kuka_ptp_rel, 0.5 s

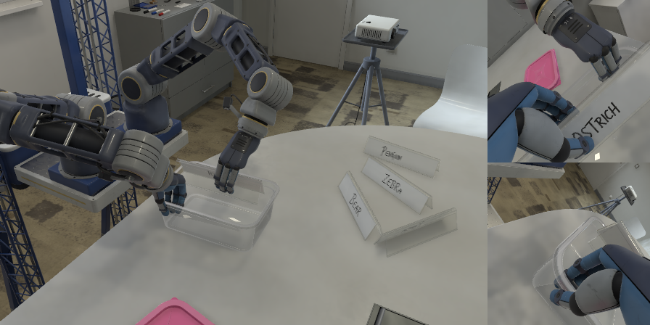R joints -105 -61 -97 96 -27 78 -89, 605 -280 66, 1 -5 -100, -16 99 -5, 0, tips 13 31 104, 18 45 105, 4 44 106, -10 42 102. L joints 1 49 46 67 5 62 -56, 698 -190 116, -20 -1 -98, -5 100 0, 26, tips 13 -18 105, 18 -57 105, 3 -58 105, -10 -57 102. Torso joints 631. Camera 1095 -845 663, -40 74 -55, 88 48 1

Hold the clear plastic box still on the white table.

R: GRIP(0.0)
L: PTP_REL {A1 0.95, A2 4.09, A3 -0.59, A4 5.60, A5 -0.57, A6 -7.94, A7 -3.75}
L: GRIP(11.6)
